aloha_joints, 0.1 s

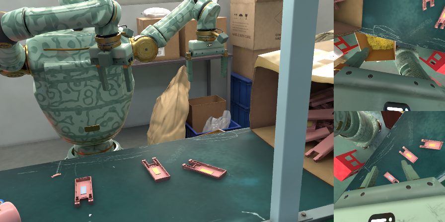R joints 132 -2 -94 70 -92 112 -109, 500 79 246, -13 9 -99, 58 81 -1, 66. L joints 21 125 2 120 152 -94 54, 411 394 222, 0 0 -100, 0 -100 0, 110. Torso joints 166. Camera 1409 -28 481, -91 25 -33, 28 96 -5
[0.373, 2.182, 0.034, 2.096, 2.647, -1.634, 0.942, 1.00, 2.310, -0.031, -1.649, 1.216, -1.612, 1.946, -1.901, 0.60, 0.166]

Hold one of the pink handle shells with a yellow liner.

[0.371, 2.181, 0.034, 2.095, 2.646, -1.632, 0.941, 1.00, 2.249, -0.058, -1.621, 1.140, -1.609, 1.882, -1.648, 0.60, 0.166]
